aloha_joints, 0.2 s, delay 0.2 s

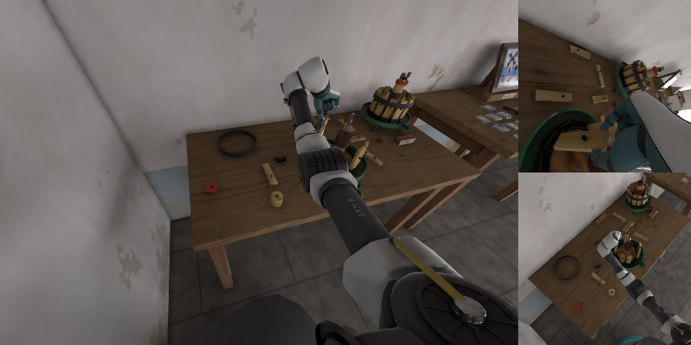R joints 68 23 44 -25 -87 26, 588 -568 233, -27 -19 -94, 57 -83 1, 16, tips 14 24 125, 15 66 125, 7 44 67, -10 42 59, -21 41 54. Torso joints 311. Base. Head -26 43. Camera 97 -41 632, 61 -32 -72, -44 -90 2
[1.180, 0.403, 0.774, -0.444, -1.527, 0.455, 0.17, 0.014, 0.024, 0.125, 0.015, 0.066, 0.125, 0.007, 0.044, 0.067, -0.010, 0.042, 0.059, -0.021, 0.041, 0.054, 0.311, 0.000, 0.000, 0.000, -0.453, 0.751]

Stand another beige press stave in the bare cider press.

[1.165, 0.402, 0.781, -0.441, -1.509, 0.446, 0.02, 0.015, 0.031, 0.124, 0.016, 0.059, 0.125, 0.007, 0.044, 0.066, -0.010, 0.042, 0.059, -0.021, 0.041, 0.053, 0.311, 0.000, 0.000, 0.000, -0.452, 0.752]
